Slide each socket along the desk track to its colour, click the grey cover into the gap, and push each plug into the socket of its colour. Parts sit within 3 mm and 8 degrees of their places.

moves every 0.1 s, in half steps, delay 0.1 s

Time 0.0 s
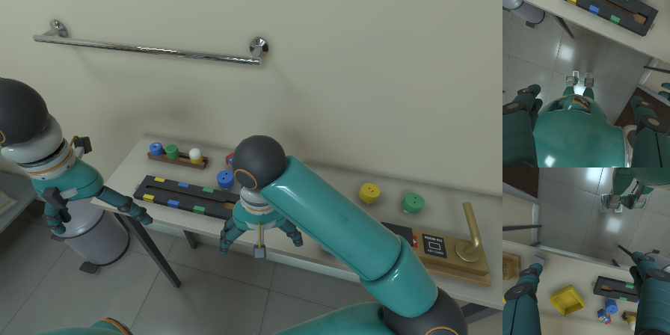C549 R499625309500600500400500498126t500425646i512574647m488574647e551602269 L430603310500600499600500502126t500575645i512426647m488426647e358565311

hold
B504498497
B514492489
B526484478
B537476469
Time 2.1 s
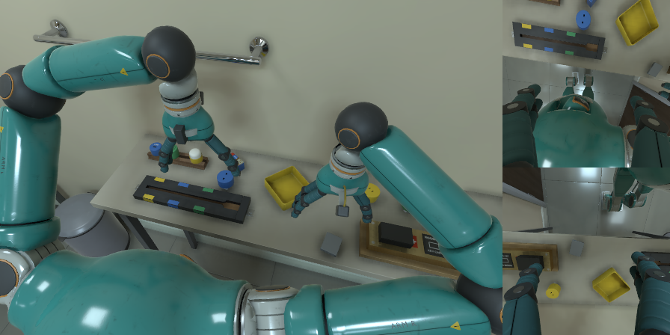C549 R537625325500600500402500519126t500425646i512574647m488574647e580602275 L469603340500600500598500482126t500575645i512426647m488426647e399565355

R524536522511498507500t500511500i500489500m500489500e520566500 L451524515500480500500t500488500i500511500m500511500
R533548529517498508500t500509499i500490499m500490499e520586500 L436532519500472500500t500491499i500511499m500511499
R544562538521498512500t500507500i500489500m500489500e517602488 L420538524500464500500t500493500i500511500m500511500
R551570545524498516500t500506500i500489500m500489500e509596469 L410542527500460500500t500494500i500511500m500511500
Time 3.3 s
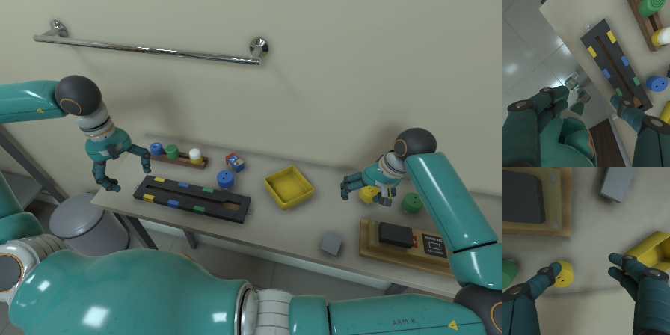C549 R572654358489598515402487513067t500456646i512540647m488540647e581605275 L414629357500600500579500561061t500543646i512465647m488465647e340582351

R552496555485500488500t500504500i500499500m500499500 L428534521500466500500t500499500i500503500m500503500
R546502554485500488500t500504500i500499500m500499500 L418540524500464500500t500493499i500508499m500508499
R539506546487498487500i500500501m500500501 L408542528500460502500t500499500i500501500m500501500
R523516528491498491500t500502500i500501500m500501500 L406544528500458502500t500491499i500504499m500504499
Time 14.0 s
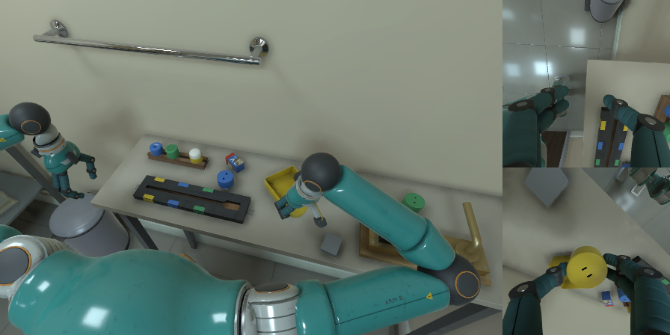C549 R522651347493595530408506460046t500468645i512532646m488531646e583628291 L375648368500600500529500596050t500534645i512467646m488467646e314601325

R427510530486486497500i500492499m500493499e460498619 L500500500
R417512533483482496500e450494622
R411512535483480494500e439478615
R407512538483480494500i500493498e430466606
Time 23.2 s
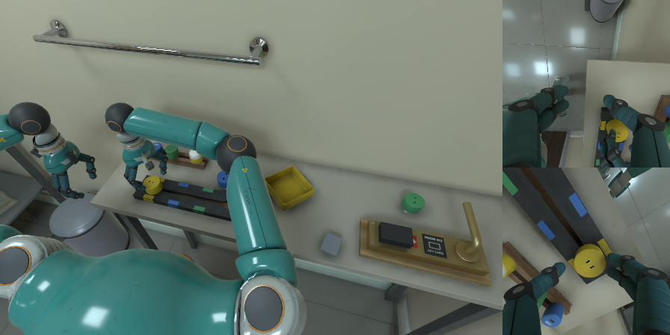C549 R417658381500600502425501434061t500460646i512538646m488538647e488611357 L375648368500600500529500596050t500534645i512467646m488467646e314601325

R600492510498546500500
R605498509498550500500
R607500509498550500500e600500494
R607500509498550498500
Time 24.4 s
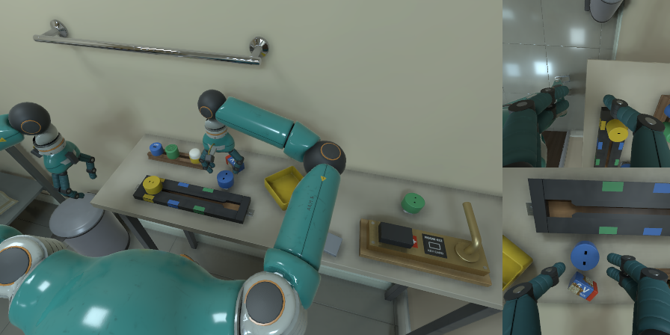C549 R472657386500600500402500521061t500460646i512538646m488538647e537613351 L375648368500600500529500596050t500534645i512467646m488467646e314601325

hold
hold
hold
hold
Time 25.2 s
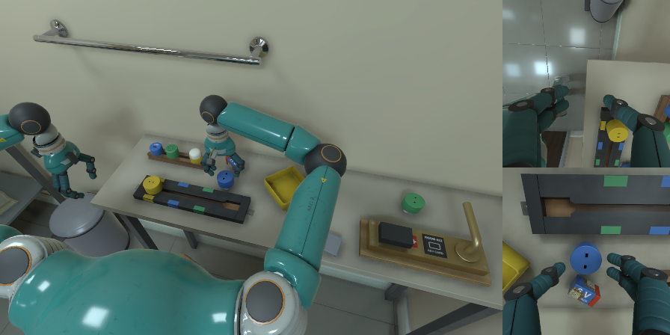C549 R472661386500600500402500522061t500460646i512538646m488538647e537615351 L375648368500600500529500596050t500534645i512467646m488467646e314601325

R500538500
R500528500
R500514500
hold
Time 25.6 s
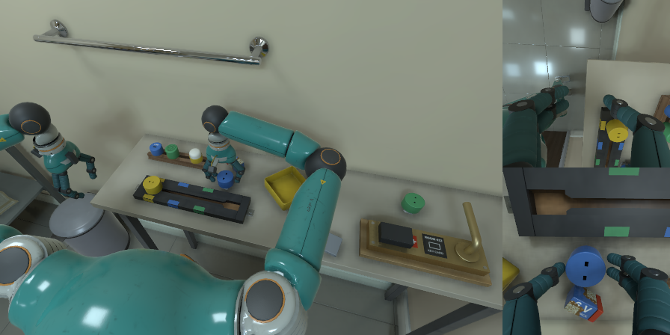C549 R472668386500600500402500522061t500460646i512538646m488538647e538618351 L375648368500600500529500596050t500534645i512467646m488467646e314601325

R500500500
Rt500505500i500495500m500495500
hold
Rt500505500i500495500m500495500
Rt500505500i500495500m500495500
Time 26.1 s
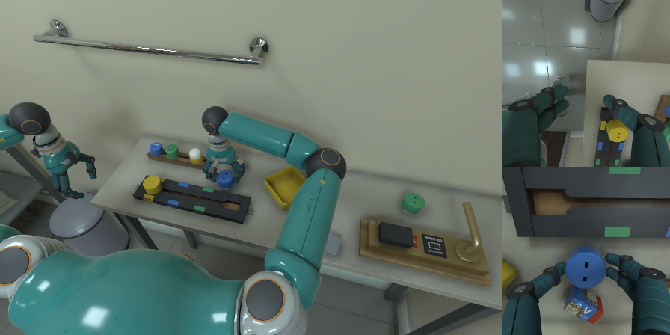C549 R472668386500600500402500522054t500464646i512535646m488535647e538619351 L375648368500600500529500596050t500534645i512467646m488467646e314601325

Rt500505500i500495500m500495500
Rt500505500i500495500m500495500
Rt500501500i500499500m500499500
Rt500505498i500497499m500497499
Rt500509498i500495499m500495499
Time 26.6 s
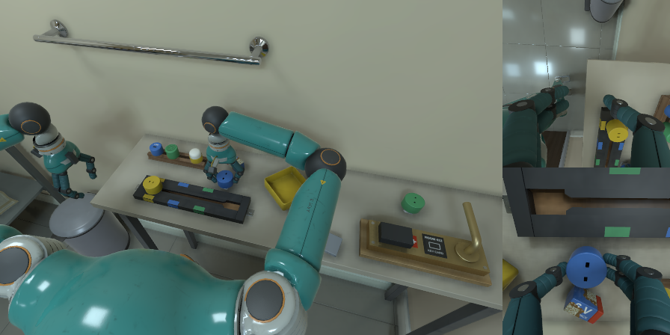C549 R472668386500600500402500522049t500466646i512532647m488532647e538619351 L375648368500600500529500596050t500534645i512467646m488467646e314601325

Rt500510498i500493499m500493499
Rm500493499
Rt500509498i500492499
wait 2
R500486500
R500470498
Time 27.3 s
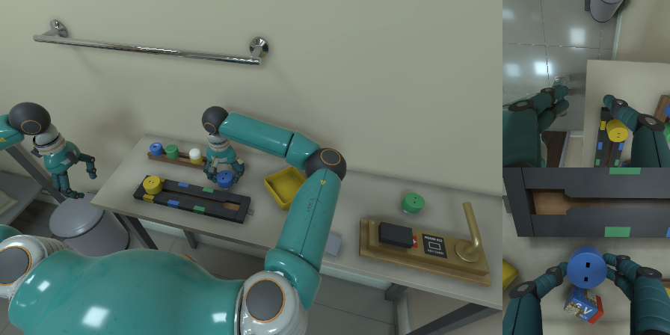C549 R472668386500600500402500522047t500468645i512532647m488531647e538619351 L375648368500600500529500596050t500534645i512467646m488467646e314601325

R503452490500502500500
R506446479500508500500
R506458477500526500500
R504480479500544500500
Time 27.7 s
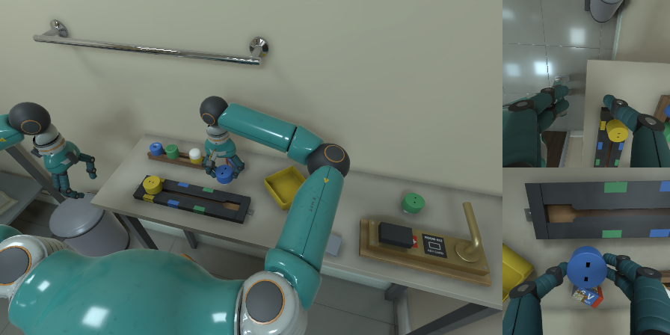C549 R473658383500600500404500527047t500468645i512532647m488531647e539614350 L375648368500600500529500596050t500534645i512467646m488467646e314601325

R504492478500552500500
R507496473500554500500e517486488
R509498469500554502500e521486486
R508500465498554502500
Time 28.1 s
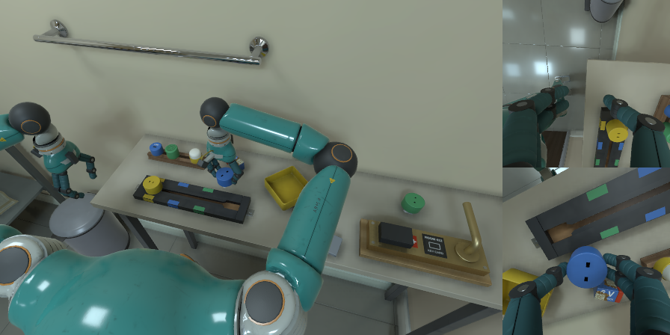C549 R474656377500600501421500562047t500468645i512532647m488531647e541611348 L375648368500600500529500596050t500534645i512467646m488467646e314601325

R508502465498556500500
R508498465500556500500
R508500465500554500500
R509500467500554500500
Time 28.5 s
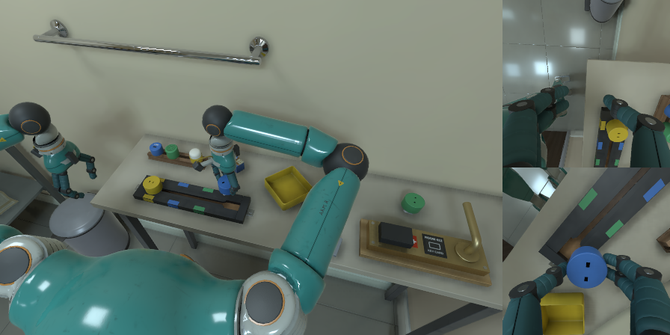C549 R476657370500600501453499588047t500468645i512532647m488531647e546610345 L375648368500600500529500596050t500534645i512467646m488467646e314601325

R507500469500554500500
R507500473500554500500
R506506477500548500500
R504512483500542500500e509492491
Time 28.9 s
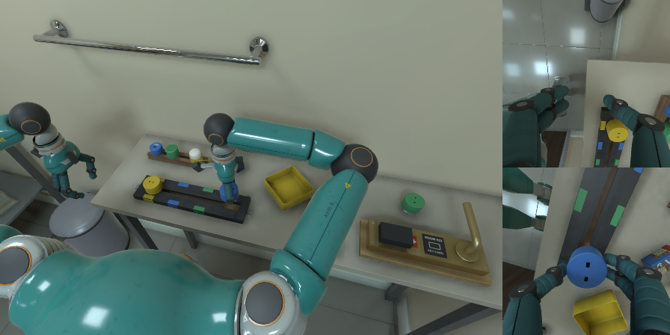C549 R478657363500600502492498600047t500468645i512532647m488531647e549608342 L375648368500600500529500596050t500534645i512467646m488467646e314601325

R503512490500532500500
R500510496500520500500
hold
R500500500500502500500
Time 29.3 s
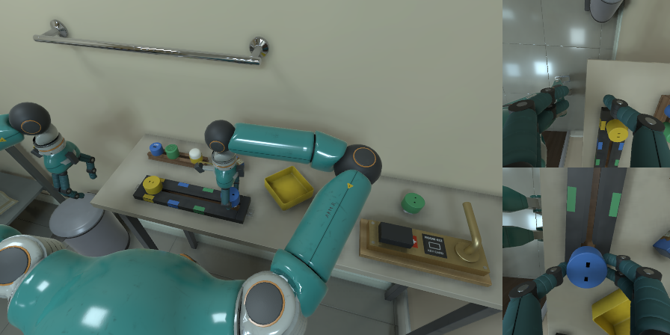C549 R478660361500600502512498599047t500468645i512532647m488531647e550607341 L375648368500600500529500596050t500534645i512467646m488467646e314600325

R500498500
hold
hold
R500508502
R500516502502498502500
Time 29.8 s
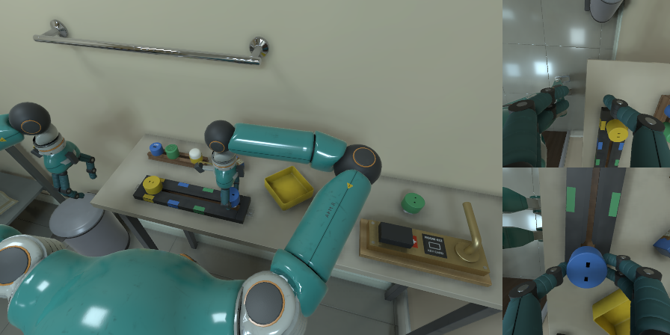C549 R478660361500600502513498599047t500468645i512532647m488531647e550607341 L375648368500600500529500596050t500534645i512467646m488467646e314600325

R500518500
R500514500
R500512502
R500512500
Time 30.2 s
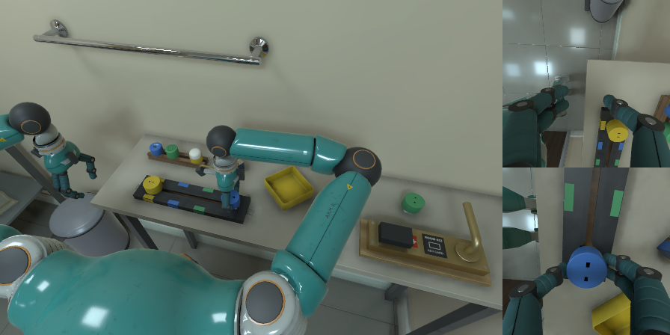C549 R478664362499600503512498599047t500468645i512532647m488531647e551609341 L375648368500600500529500596050t500534645i512467646m488467646e314600325

R500518500
R500520500
R500514500
hold
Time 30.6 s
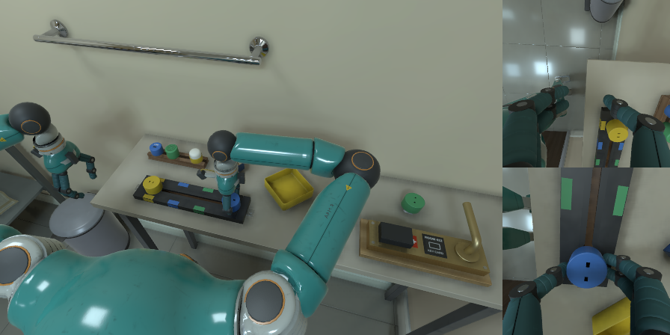C549 R478667362499600502512498599047t500468645i512532647m488531647e551611342 L375648368500600500529500596050t500534645i512467646m488467646e314600325

hold
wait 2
R494502501t500513497i500489497m500489497
R488502503t500514497i500488497m500488497
R481502506
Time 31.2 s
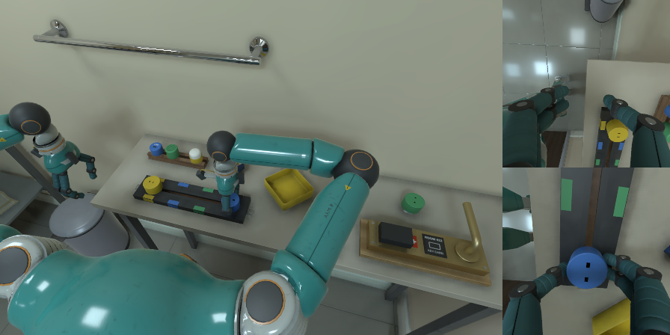C549 R477667362499600502512498599046t500468645i512531646m488531646e551611342 L375648368500600500529500596050t500534645i512467646m488467646e314600325

R473502507t500515497
R459502512
R446502518
R434500521
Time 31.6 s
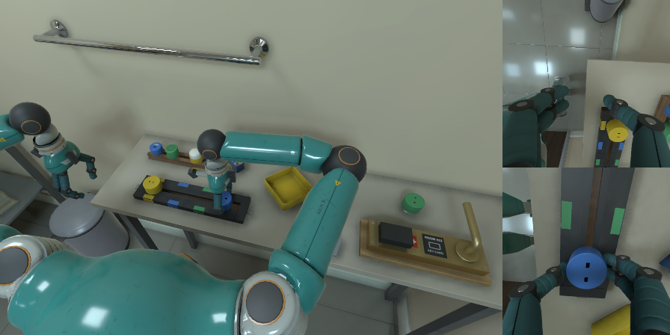C549 R470667364499600502512498599046t500468645i512531646m488531646e546612346 L375648368500600500529500596050t500534645i512467646m488467646e314600325

R430500521
R430502521e433494529
R430502519
R430500519
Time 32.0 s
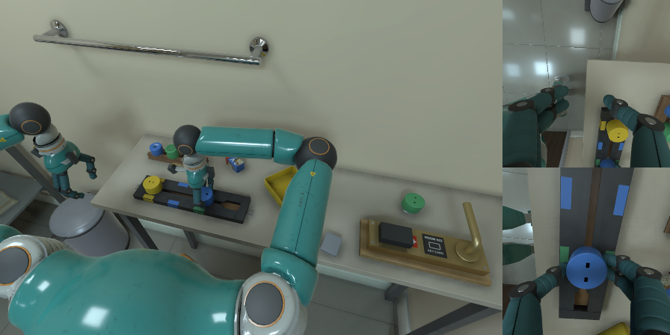C549 R455667368500600502512498599046t500468645i512531646m488531646e531611353 L375648368500600500529500596050t500534645i512467646m488467646e314601325

R430500521
R434502521
R440502518
R453500513
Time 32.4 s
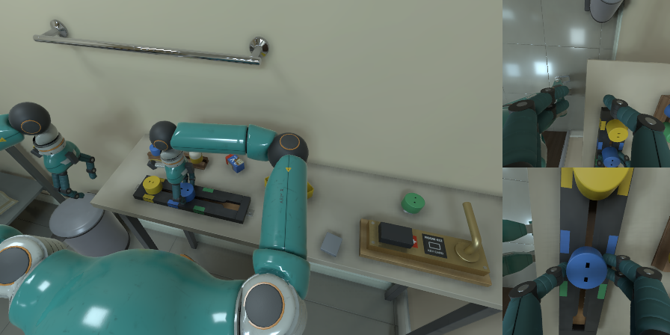C549 R441667372500600502512498599046t500468645i512531646m488531646e516611357 L375648368500600500529500596050t500534645i512467646m488467646e314601325

R467500509
R484502506
hold
hold
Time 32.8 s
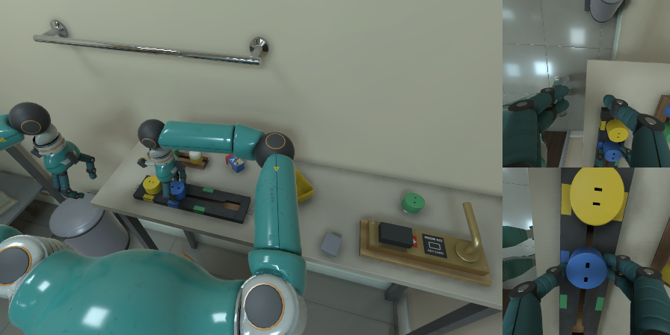C549 R435667374500600502512498599046t500468645i512531646m488531646e509612358 L375648368500600500529500596050t500534645i512467646m488467646e314601325

hold
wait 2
R504500500
hold
hold
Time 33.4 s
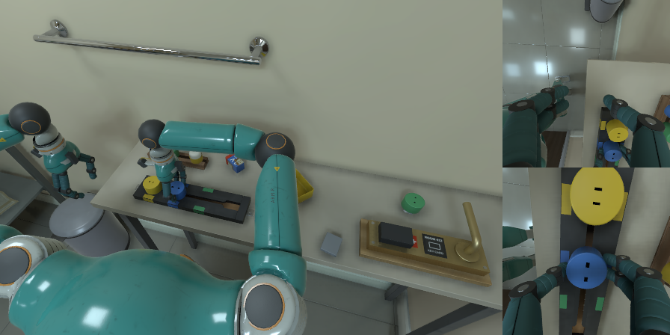C549 R435667374499600503512497599046t500468645i512531646m488531646e509612358 L375648368500600500529500596050t500534645i512467646m488467646e314601325

hold
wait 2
R500502500t500508499i500494499m500494499
Rt500501500i500499500m500499500
Rt500499500i500502500m500502500
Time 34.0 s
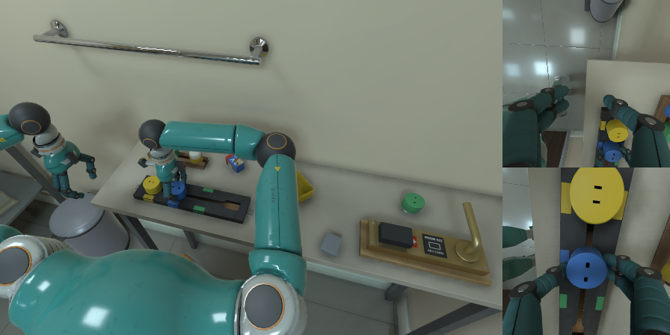C549 R435667374499600503512497599046t500467646i512531646m488531646e509612358 L375648368500600500529500596050t500534645i512467646m488467646e314601325

Rt500497500i500503500m500503500
Rt500496500i500504500m500504500
Rt500495500i500505500m500505500
R500500500i500504500
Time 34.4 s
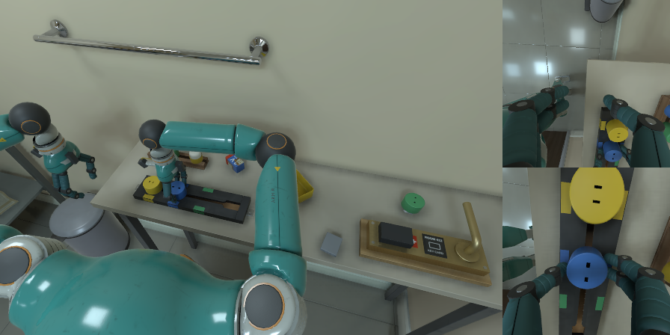C549 R435667374499600503512497599052t500465646i512534646m488534646e509612358 L375648368500600500529500596050t500534645i512467646m488467646e314601325

hold
hold
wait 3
R500486500
R502468500
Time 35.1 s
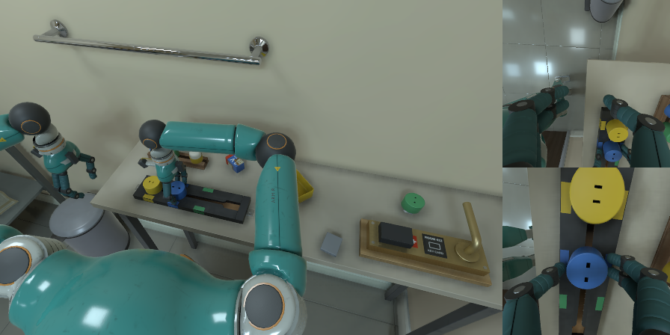C549 R435667374499600503512497599059t500461646i512538646m488537646e509612358 L375648368500600500529500596050t500534645i512467646m488467646e314601325

R508448499
R522438498t500499500i500501500m500501500e519462490
R556454494500490500500e553472487
R590482491498480500500e585494483
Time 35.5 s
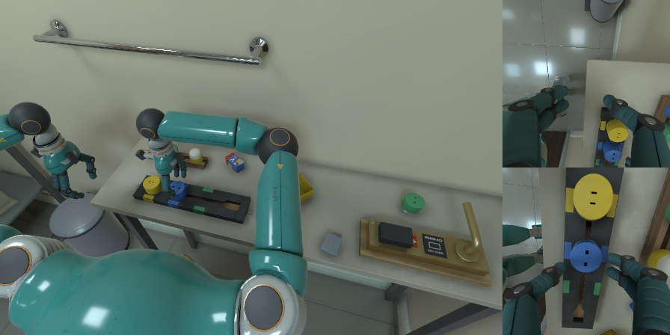C549 R437657374499600503512497599059t500461646i512538646m488537646e511606357 L375648368500600500529500596050t500534645i512467646m488467646e314601325

R606498491498478500500m500501500
R610500491500480500500
R607500489500480498500
R605500489498480498500
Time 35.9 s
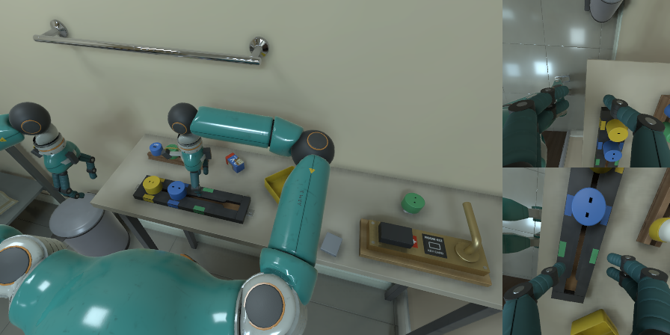C549 R459655372499600503497497600061t500460646i512538646m488538646e532606352 L375648368500600500529500596050t500534645i512467646m488467646e314601325

R608502491498480498500
R608502491500480498500
R607500489500480500500e580502436
R607500489498480500500e575500430
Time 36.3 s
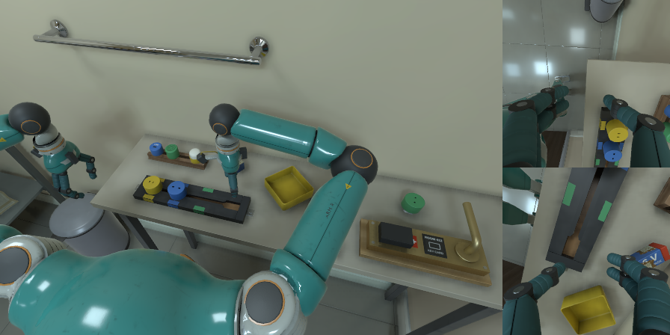C549 R483655370499600502481498598061t500460646i512538646m488538646e552609341 L375648368500600500529500596050t500534645i512467646m488467646e314601325

R606500491498480498500
R606500491500480498500
R608498491500480500500
R607500489500480500500
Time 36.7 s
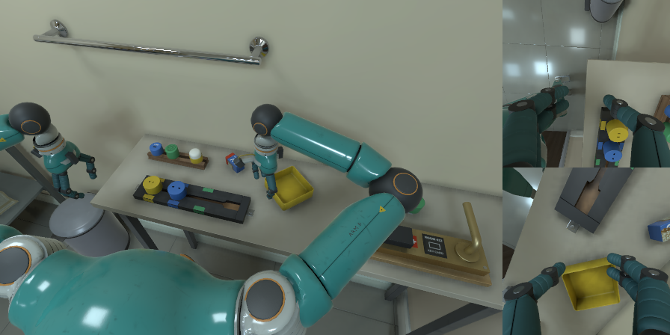C549 R506655368499600501467498594061t500460646i512538646m488538646e567610325 L375648368500600500529500596050t500534645i512467646m488467646e314601325

R607500489500480498500
R608500491500480498500
R608500491500480498500
R606500491500480498500e519484432
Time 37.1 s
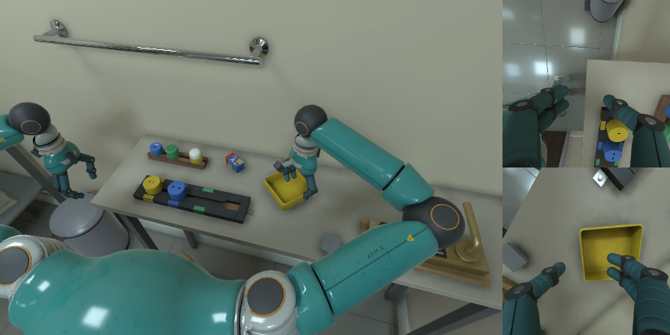C549 R530655366499600501453499588061t500460646i512538646m488538646e577610307 L375648368500600500529500596050t500534645i512467646m488467646e314601325

R605500489500480498500e514484438
R605498489500480498500
R608500491500480498500
R608500491500478500500
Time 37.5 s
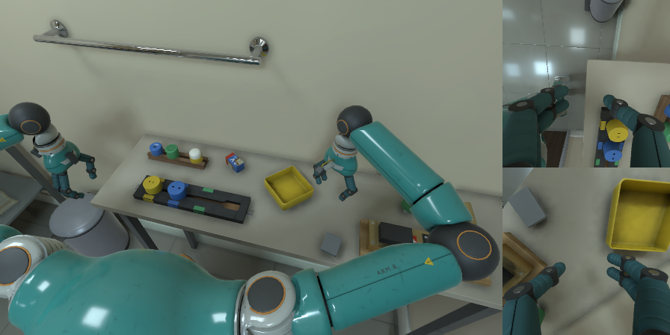C549 R556655363499600500439499579061t500460646i512538646m488538646e581607291 L375648368500600500529500596050t500534645i512467646m488467646e314601325

R607500489500478500500
R607500489502480498500
R606500491502480498500
R606500491500480498500
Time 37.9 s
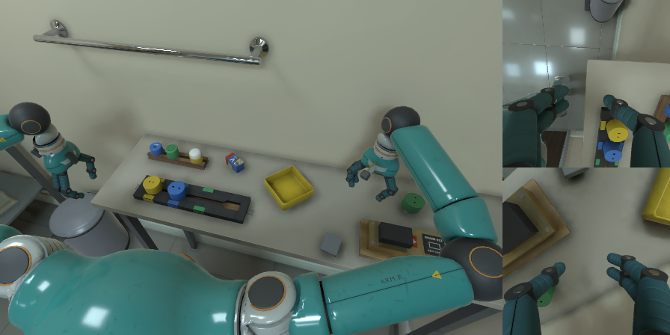C549 R577655361499600500429499570061t500460646i512538646m488538646e581606287 L375648368500600500529500596050t500534645i512467646m488467646e314601325

R606500491500480498500
R603500489500480498500
R594500490500480498500
R578504492500482498500
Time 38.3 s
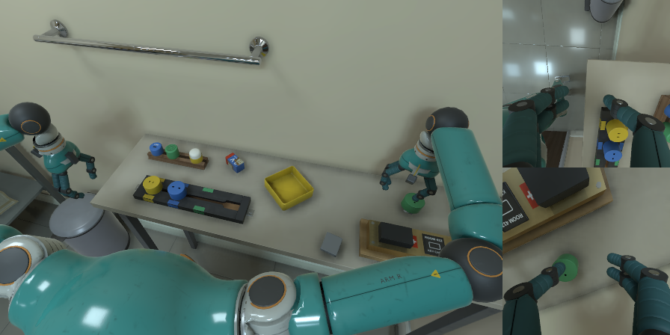C549 R601655359499600500419499559061t500460646i512538646m488538646e581608288 L375648368500600500529500596050t500534645i512467646m488467646e314601325

R552514497502486496500
R526520499502492498500
R510514499
hold
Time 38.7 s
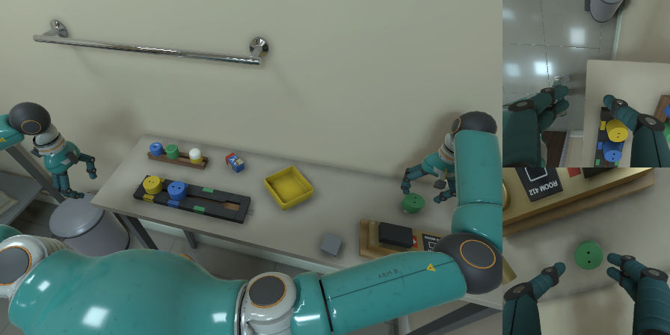C549 R613657358499600500413499550061t500460646i512538646m488538646e581610291 L375648368500600500529500596050t500534645i512467646m488467646e314601325

R500500500500500498500
hold
hold
R496510502
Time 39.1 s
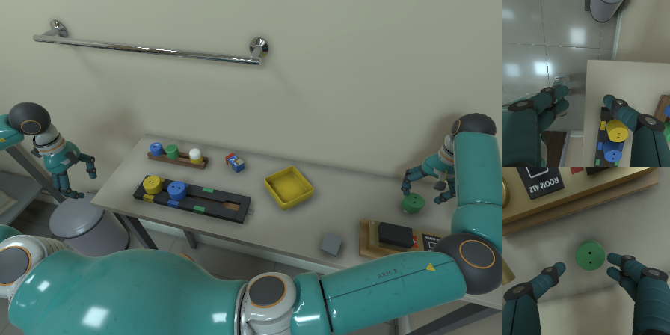C549 R613658358500600500413500550061t500460646i512538646m488538646e581610291 L375648368500600500529500596050t500534645i512467646m488467646e314601325

R490522503
R490534503
R494540503e502502498
R498538500e502502498
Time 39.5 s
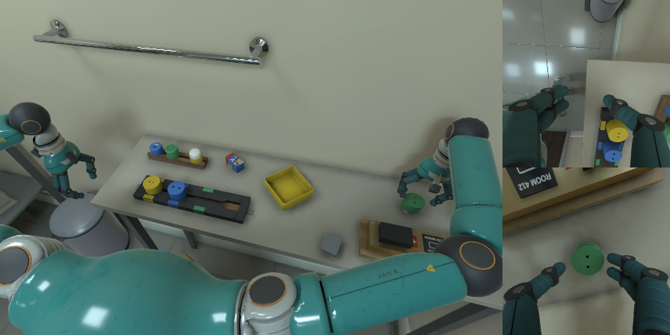C549 R612662359500600500413500550061t500460646i512538646m488538646e582611290 L375648368500600500529500596050t500534645i512467646m488467646e314601325

R500528500e502504498
R500516500
hold
R500500500
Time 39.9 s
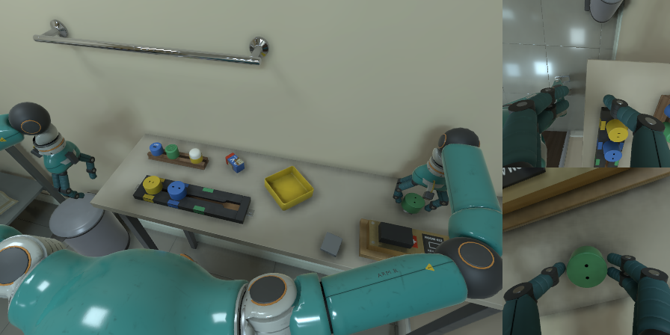C549 R611669359500600500413500550061t500460646i512538646m488538646e582611290 L375648368500600500529500596050t500534645i512467646m488467646e314601325

Rt500504500i500496500m500496500
Rt500505500i500495500m500495500
Rt500505500
Rt500505500i500495500m500495500
Rt500505500i500495500m500495500
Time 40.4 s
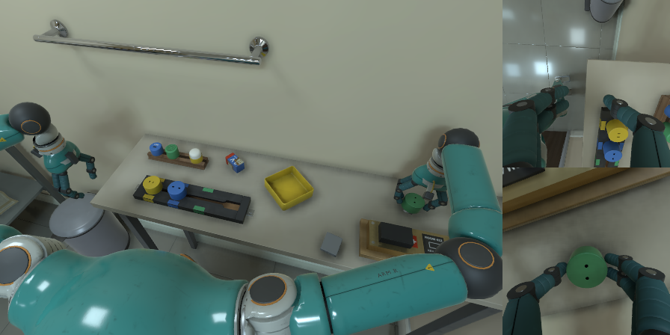C549 R611669359500600500413500550052t500465646i512534646m488534646e582611289 L375648368500600500529500596050t500534645i512467646m488467646e314601325

Rt500505500i500495500m500495500
Rt500501500i500499500m500499500
Rt500504499i500497500m500498500
Rt500508498i500495499m500495499
Rt500510498i500493499m500494499
hold
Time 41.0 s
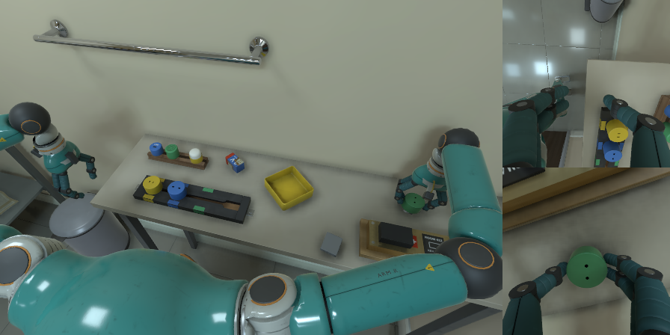C549 R611669359500600500413500550048t500467646i512533647m488532647e582611289 L375648368500600500529500596050t500534645i512467646m488467646e314601325

Rt500510498i500492499m500493499
hold
Rt500509498
hold
R500498500
R500488500
R498472500
R492448501
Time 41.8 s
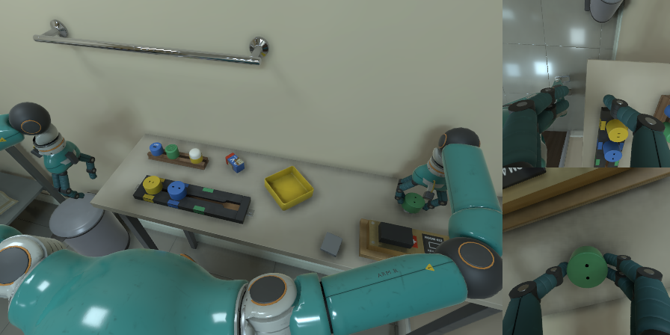C549 R611668359500600500413500550047t500468645i512532647m488532647e582611290 L375648368500600500529500596050t500534645i512467646m488467646e314601325

R480434500500502500500
R454442499500512500500
R428458501498522500500
R410476503500528500500
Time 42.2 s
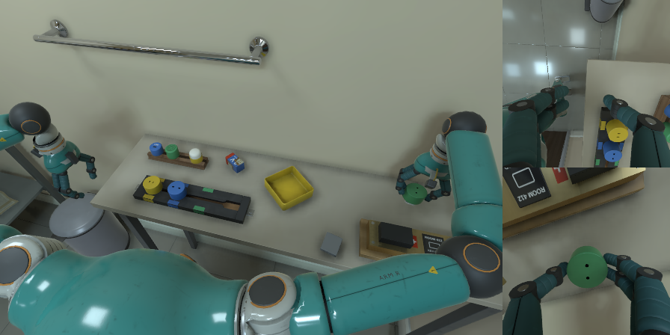C549 R606656359500600500415500553047t500468645i512532647m488532647e581608288 L375648368500600500529500596050t500534645i512467646m488467646e314601325

R400492502500530502500
R396500503500530502500
R396502503500530502500
R396500503500530502500
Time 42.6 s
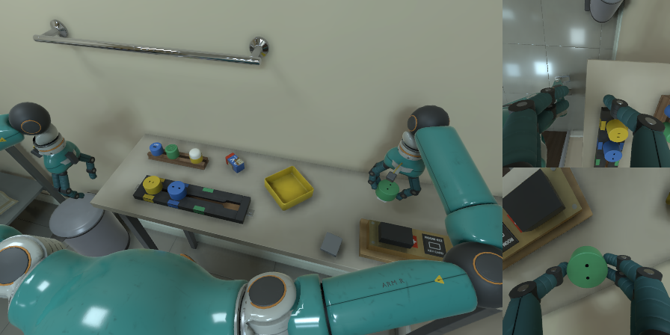C549 R585653359501600501429500570047t500468645i512532647m488532647e581606285 L375648368500600500529500596050t500534645i512467646m488467646e314601325

R396500503500530502500e497496514
R396500503498530502500e496496522
R394500505500528502500
R394500503500528502500
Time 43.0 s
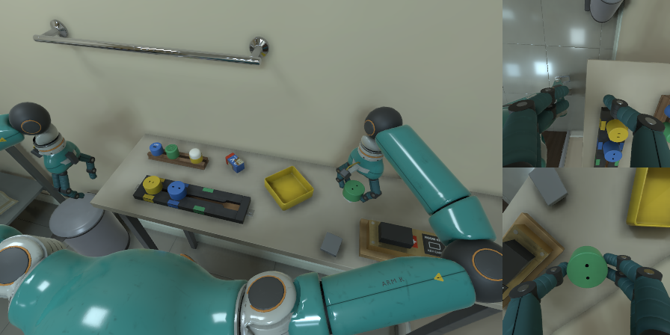C549 R562653360501600501446500584047t500468645i512532647m488532647e581605287 L375648368500600500529500596050t500534645i512467646m488467646e314601325

R396500503500530502500
R396500503500530502500
R396500505500530502500
R396500503500530500500
